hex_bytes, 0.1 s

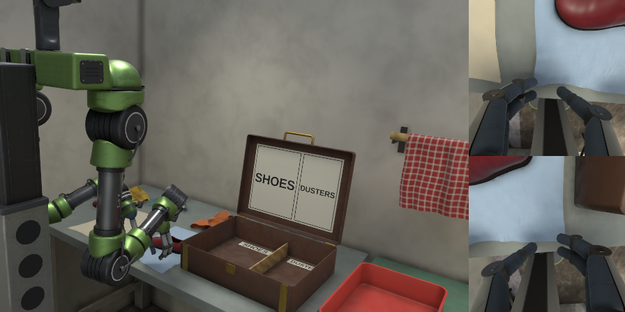R -239 689 1348, 0 100 -1, 81 0 -58, 30, tips 0 -24 145, 12 24 146, -12 23 146. L -380 688 1457, 0 100 0, 81 0 -58, 30, tips 0 24 146, 12 -23 147, -12 -23 147. Base. Camera 1532, 1 23 97, 100 -5 0

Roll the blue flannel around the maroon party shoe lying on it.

7E380185B80980D800C1B8008008008008008008008008007EA80485B800800800C2F800800800800800800800800800800800800
